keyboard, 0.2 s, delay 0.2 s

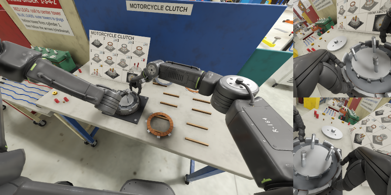R -68 446 443, -17 97 -20, -75 0 66, 27, tips 13 12 104, 13 66 105, 5 37 62, -8 34 56, -18 33 50. L -160 448 337, 18 96 20, 76 -1 -65, 27, tips 13 -12 104, 13 -67 105, 5 -36 62, -8 -34 56, -18 -33 50. Base. Camera 508, 0 75 66, 100 0 0

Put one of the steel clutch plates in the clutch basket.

R> d4 r31 w4 L> a4 r31 s3 thumb 0 -1 1
